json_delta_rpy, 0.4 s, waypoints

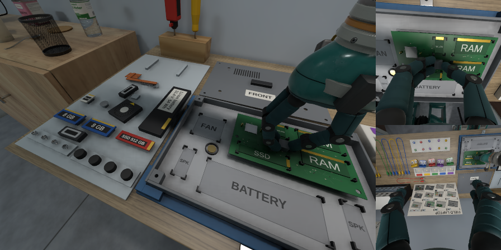R 398 -388 485, 0 0 -100, 0 100 0, 126, tips 0 -75 146, 12 74 147, -12 74 147. L 361 -74 44, 0 -1 -100, 0 -100 1, 10, tips 0 14 145, 12 -13 146, -12 -13 146. Base. Head 22 49. Camera 179 29 235, 61 24 -75, 37 -93 0

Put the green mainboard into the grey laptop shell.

{"right": {"position": {"x": -0.1, "y": 0.0, "z": 0.0}, "rotation": {"roll": 0.1, "pitch": -0.1, "yaw": 0.0}}, "left": {"position": {"x": 3.6, "y": -0.4, "z": -10.0}, "rotation": {"roll": 0.6, "pitch": -0.3, "yaw": 0.0}, "grip": 0.00, "thumb": {"thumb_x": 0.0, "thumb_y": -14.2, "thumb_z": -6.3}, "index": {"index_x": 0.0, "index_y": 9.8, "index_z": -3.6}, "middle": {"middle_x": 0.0, "middle_y": 9.7, "middle_z": -3.6}}, "base": {"forward": 0.1, "left": 0.0, "turn_left": 0.0}}
